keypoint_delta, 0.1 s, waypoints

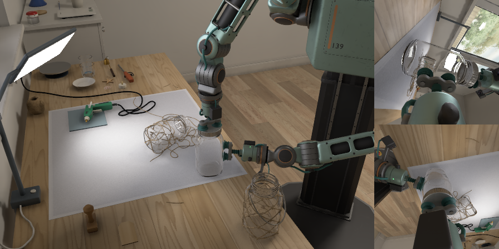R 57 616 972, 0 100 0, -92 0 -39, 0. L 104 700 973, -98 0 21, -2 -100 -6, 0. Camera 777, -1 52 85, 100 2 0

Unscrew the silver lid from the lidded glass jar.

R499497500503500496501500503 L509499493501458507500538506
